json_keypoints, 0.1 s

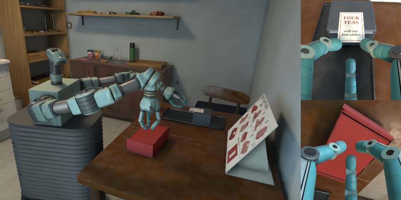R 604 -233 144, 0 0 -100, -95 31 0, 18, tips 0 -17 147, 15 9 146, -14 8 147. L 777 193 116, 85 -15 -50, 10 -90 43, 34, tips 0 25 147, 21 -12 146, -21 -13 146. Base. Camera 709 -1174 620, -10 93 -34, 99 12 4
{"right": {"points": [603.9, -233.3, 263.9, 622.1, -238.8, 143.9, 586.0, -227.2, 143.9], "thumb": [0.0, -16.9, 146.7], "index": [14.8, 8.6, 146.3], "middle": [-14.5, 8.5, 146.8]}, "left": {"points": [674.8, 211.1, 176.3, 779.8, 169.4, 127.8, 774.6, 217.5, 104.6], "thumb": [0.0, 25.2, 146.6], "index": [21.4, -12.1, 146.1], "middle": [-21.2, -12.8, 146.1]}, "base": [0.0, 0.0, 0.000]}

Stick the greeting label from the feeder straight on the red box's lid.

{"right": {"points": [604.4, -234.2, 263.5, 622.7, -239.7, 143.6, 586.5, -228.1, 143.5], "thumb": [0.0, -17.5, 146.8], "index": [14.9, 9.0, 146.3], "middle": [-14.8, 8.7, 147.2]}, "left": {"points": [696.2, 208.0, 149.4, 801.0, 165.3, 101.1, 796.1, 213.9, 77.8], "thumb": [0.0, 25.7, 146.7], "index": [21.7, -12.2, 146.2], "middle": [-21.4, -13.0, 146.2]}, "base": [-0.1, 0.1, 0.000]}
